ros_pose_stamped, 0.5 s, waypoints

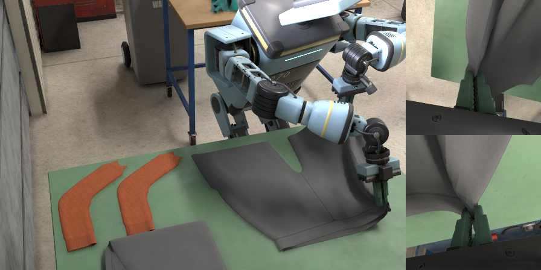R 734 -157 64, 43 -7 -90, 24 97 3, 6. L 383 25 129, -8 5 -100, -23 -97 -3, 4. Base. Camera 1395 -1161 1091, -69 42 -59, 52 85 0
right_pose: {position: {x: 0.7337, y: -0.1573, z: 0.0642}, orientation: {x: 0.120, y: 0.967, z: -0.011, w: 0.225}}
right_gripper: {position: 0.0061}
left_pose: {position: {x: 0.3828, y: 0.0247, z: 0.1287}, orientation: {x: -0.992, y: 0.116, z: 0.045, w: 0.021}}
left_gripper: {position: 0.0039}
base: {forward: 0.0000, left: 0.0000, turn_left: 0.000}

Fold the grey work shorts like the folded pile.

right_pose: {position: {x: 0.7302, y: -0.1662, z: 0.0823}, orientation: {x: 0.124, y: 0.963, z: 0.010, w: 0.240}}
right_gripper: {position: 0.0065}
left_pose: {position: {x: 0.3776, y: -0.0044, z: 0.1705}, orientation: {x: -0.990, y: 0.115, z: 0.064, w: 0.042}}
left_gripper: {position: 0.0000}
